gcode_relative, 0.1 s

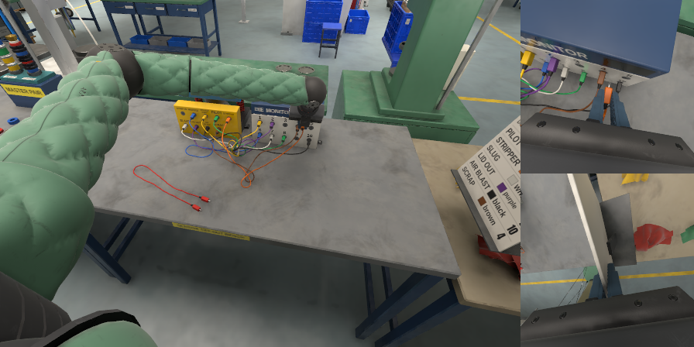R 775 -479 379, -3 20 -98, 13 -97 -21, 4. L 922 133 147, 48 12 -87, 18 -98 -4, 12. Base. Head 19 45. Camera 143 23 667, 66 24 -71, 33 -94 -1

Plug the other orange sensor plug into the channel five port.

T1 G91 G1 X0.1 Y0.3 Z0.1 A0.0 B0.0 C0.0 S0.0
T2 G91 G1 X5.2 Y-8.3 Z-9.0 A-0.3 B-0.2 C-0.5 S6.5
